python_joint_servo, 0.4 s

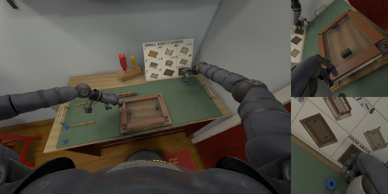R joints 73 33 -97 41 95 -31 -3, 732 -328 858, 0 0 -100, 98 18 0, 21, tips 16 21 106, 17 72 107, 6 43 74, -10 40 66, -21 40 59. L joints 73 64 -101 110 98 -36 -40, 432 200 888, 0 0 -100, -26 96 0, 24, tips 16 -21 107, 15 -77 113, 6 -43 74, -10 -41 66, -22 -40 59. Torso joints 755. Base. Head 0 55. Camera 122 0 1456, 57 0 -82, 0 -100 0
right.servo_j([1.270, 0.569, -1.701, 0.716, 1.659, -0.542, -0.054])
right.gripper.move(0.021)
right.move_thumb(0.016, 0.021, 0.106)
right.move_index(0.017, 0.072, 0.107)
right.move_middle(0.006, 0.043, 0.074)
right.move_ring(-0.010, 0.040, 0.066)
right.move_little(-0.021, 0.040, 0.059)
left.servo_j([1.275, 1.118, -1.771, 1.927, 1.703, -0.632, -0.701])
left.gripper.move(0.024)
left.move_thumb(0.016, -0.021, 0.107)
left.move_index(0.015, -0.077, 0.113)
left.move_middle(0.006, -0.043, 0.074)
left.move_ring(-0.010, -0.041, 0.066)
left.move_little(-0.022, -0.040, 0.059)
torso.move(0.755)
base.move(0.000, 0.000, 0.000)
head.move(-0.002, 0.960)

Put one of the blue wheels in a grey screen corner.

right.servo_j([1.270, 0.571, -1.701, 0.719, 1.658, -0.541, -0.053])
right.gripper.move(0.022)
right.move_middle(0.006, 0.043, 0.073)
right.move_ring(-0.010, 0.041, 0.066)
left.servo_j([1.257, 1.119, -1.687, 1.653, 1.919, -0.701, -0.899])
left.gripper.move(0.021)
left.move_index(0.017, -0.072, 0.108)
left.move_middle(0.006, -0.044, 0.073)
left.move_ring(-0.010, -0.041, 0.065)
left.move_little(-0.021, -0.040, 0.059)
